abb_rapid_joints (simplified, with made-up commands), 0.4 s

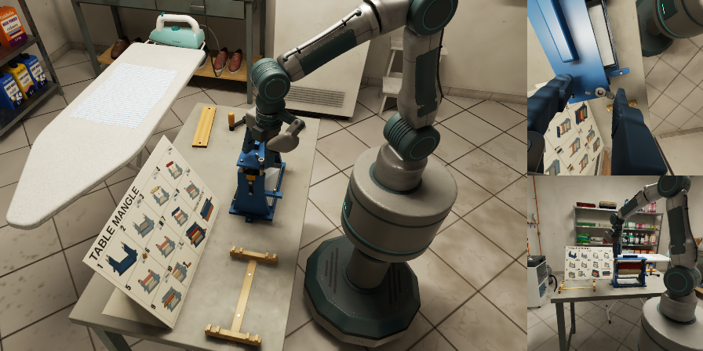R joints -29 10 106 0 65 -30, 433 225 248, -1 -1 -100, -86 51 1, 63. Torso joints 86. Base. Camera 320 943 919, 12 -70 -71, -98 -19 2
MoveAbsJ [-29.3,9.7,106.1,0.0,64.7,-29.9], v10, fine, tool0;
g_MoveTo 63.5;
Set_torso [85.5];
Set_base [0.0,0.0,0.0];

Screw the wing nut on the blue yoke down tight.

MoveAbsJ [-28.8,13.9,99.2,-0.2,66.8,-30.3], v100, fine, tool0;
g_MoveTo 74.6;
Set_base [0.1,-0.2,0.0];
